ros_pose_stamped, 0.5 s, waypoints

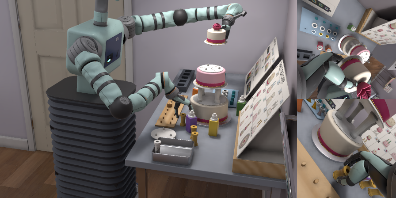R 468 -52 45, 0 0 -100, 97 24 0, 37, tips 13 15 105, 18 64 105, 4 64 106. L 566 253 366, -27 -96 5, 1 5 100, 54, tips 13 -8 105, 18 -75 107, 3 -75 105. Base. Camera 838 -1638 813, -30 87 -39, 95 32 0
right_pose: {position: {x: 0.4678, y: -0.0522, z: 0.0448}, orientation: {x: 0.615, y: 0.788, z: -0.001, w: 0.001}}
right_gripper: {position: 0.0367}
right_thumb: {thumb_x: 0.0128, thumb_y: 0.0147, thumb_z: 0.1046}
right_index: {index_x: 0.0175, index_y: 0.0642, index_z: 0.1052}
right_middle: {middle_x: 0.0036, middle_y: 0.0639, middle_z: 0.1056}
left_pose: {position: {x: 0.5662, y: 0.2532, z: 0.3659}, orientation: {x: 0.681, y: -0.096, z: -0.100, w: 0.719}}
left_gripper: {position: 0.0543}
left_thumb: {thumb_x: 0.0127, thumb_y: -0.0085, thumb_z: 0.1050}
left_index: {index_x: 0.0175, index_y: -0.0755, index_z: 0.1066}
left_middle: {middle_x: 0.0034, middle_y: -0.0753, middle_z: 0.1053}
base: {forward: 0.0000, left: 0.0000, turn_left: 0.000}

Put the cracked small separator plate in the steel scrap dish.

right_pose: {position: {x: 0.4680, y: -0.0524, z: 0.0742}, orientation: {x: 0.615, y: 0.788, z: -0.001, w: 0.001}}
right_gripper: {position: 0.0365}
right_thumb: {thumb_x: 0.0130, thumb_y: 0.0148, thumb_z: 0.1046}
right_index: {index_x: 0.0173, index_y: 0.0637, index_z: 0.1052}
right_middle: {middle_x: 0.0036, middle_y: 0.0640, middle_z: 0.1056}
left_pose: {position: {x: 0.5658, y: 0.2529, z: 0.3667}, orientation: {x: 0.680, y: -0.096, z: -0.100, w: 0.720}}
left_gripper: {position: 0.0398}
left_thumb: {thumb_x: 0.0133, thumb_y: -0.0355, thumb_z: 0.1000}
left_index: {index_x: 0.0174, index_y: -0.0591, index_z: 0.1064}
left_middle: {middle_x: 0.0042, middle_y: -0.0609, middle_z: 0.1034}
